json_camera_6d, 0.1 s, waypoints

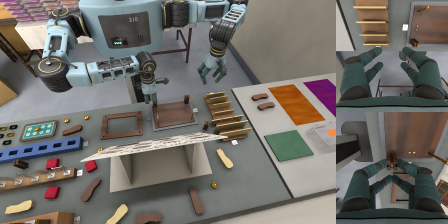R -86 -59 788, 0 59 81, 20 79 -58, 12, tips 19 -14 130, 19 14 130, -19 5 126, -19 -5 126. L 193 -155 727, 1 57 82, -98 15 -10, 39, tips 19 28 131, 19 -28 131, -19 -28 131, -19 28 131. Base. Camera 691, -1 -57 -82
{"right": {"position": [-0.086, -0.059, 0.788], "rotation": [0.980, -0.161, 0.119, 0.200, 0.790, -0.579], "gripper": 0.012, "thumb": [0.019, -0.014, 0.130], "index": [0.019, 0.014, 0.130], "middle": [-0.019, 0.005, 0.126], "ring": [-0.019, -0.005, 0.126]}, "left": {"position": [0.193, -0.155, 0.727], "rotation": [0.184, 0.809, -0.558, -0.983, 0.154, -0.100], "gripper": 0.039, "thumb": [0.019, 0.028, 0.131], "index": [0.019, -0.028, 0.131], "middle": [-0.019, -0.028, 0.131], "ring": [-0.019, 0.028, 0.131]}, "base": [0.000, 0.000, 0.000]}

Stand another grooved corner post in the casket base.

{"right": {"position": [-0.086, -0.049, 0.802], "rotation": [0.980, -0.164, 0.115, 0.200, 0.780, -0.593], "gripper": 0.000, "thumb": [0.019, 0.012, 0.117], "index": [0.019, -0.027, 0.099], "middle": [-0.019, -0.022, 0.106], "ring": [-0.019, 0.022, 0.106]}, "left": {"position": [0.192, -0.155, 0.727], "rotation": [0.184, 0.808, -0.559, -0.983, 0.155, -0.099], "gripper": 0.039, "thumb": [0.019, 0.029, 0.131], "index": [0.019, -0.028, 0.131], "middle": [-0.019, -0.028, 0.131], "ring": [-0.019, 0.028, 0.131]}, "base": [0.000, -0.001, 0.000]}
